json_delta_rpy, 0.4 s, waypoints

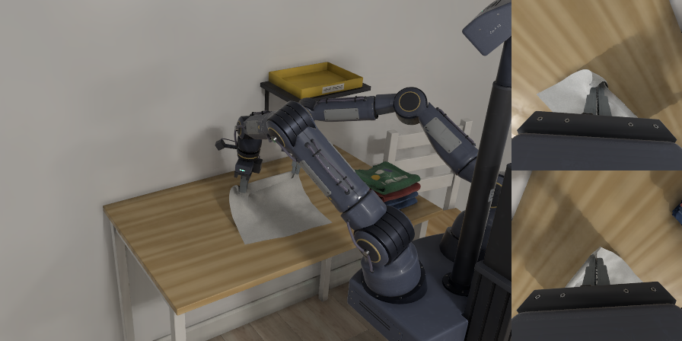R 625 58 105, 17 -1 -99, -69 -71 -12, 2. L 608 268 102, 17 1 -99, 70 -70 12, 2. Base. Camera -737 1049 985, 75 -46 -47, -51 -86 2

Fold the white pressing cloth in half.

{"right": {"position": {"x": 3.7, "y": -0.4, "z": -0.5}, "rotation": {"roll": -0.2, "pitch": -0.1, "yaw": -0.1}, "grip": 0.00}, "left": {"position": {"x": 3.3, "y": 0.0, "z": -0.4}, "rotation": {"roll": 0.1, "pitch": -0.2, "yaw": 0.1}, "grip": 0.05}}
